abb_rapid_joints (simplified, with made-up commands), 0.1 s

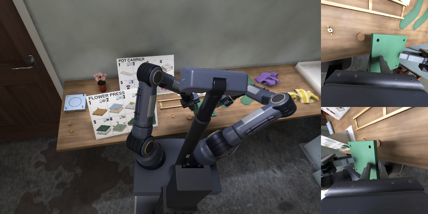R joints 60 31 44 102 -4 66 -23, 392 -270 178, -9 65 -75, 10 -75 -66, 23. L joints -35 41 5 107 5 23 41, 376 -143 179, 7 -49 -87, 12 -86 50, 29. Torso joints 568. Base. Camera -378 192 1172, 60 -9 -79, -3 -100 9
T_ROB_R: MoveAbsJ [59.8,31.5,43.6,101.6,-3.7,66.3,-23.3], v10, fine, tool0;
T_ROB_R: g_MoveTo 23.0;
T_ROB_L: MoveAbsJ [-35.4,41.0,4.9,107.4,5.1,22.5,41.2], v10, fine, tool0;
T_ROB_L: g_MoveTo 28.8;
Set_torso [568.0];
Set_base [0.0,0.0,0.0];

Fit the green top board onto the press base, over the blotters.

T_ROB_R: MoveAbsJ [59.7,31.6,43.8,101.8,-3.4,66.3,-23.2], v200, fine, tool0;
T_ROB_R: g_MoveTo 20.8;
T_ROB_L: MoveAbsJ [-35.5,41.2,5.0,107.2,5.1,22.5,41.2], v150, fine, tool0;
T_ROB_L: g_MoveTo 26.9;
Set_base [-14.8,37.0,-1.7];
